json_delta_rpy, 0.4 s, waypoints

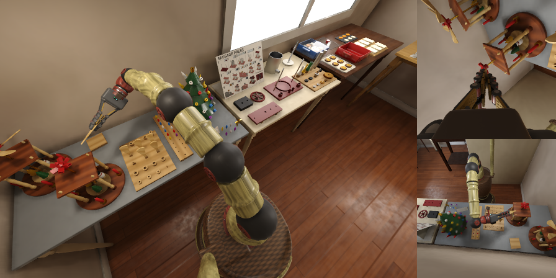R 618 474 1052, -58 76 -31, -28 -53 -80, 3. Base. Camera 46 168 1589, 50 -21 -84, -38 -92 1

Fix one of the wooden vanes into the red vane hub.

{"arm": {"position": {"x": -31.7, "y": 40.2, "z": -6.4}, "rotation": {"roll": 4.1, "pitch": -0.1, "yaw": 3.9}, "grip": 0.00}, "base": {"forward": -0.1, "left": -0.1, "turn_left": 0.0}}
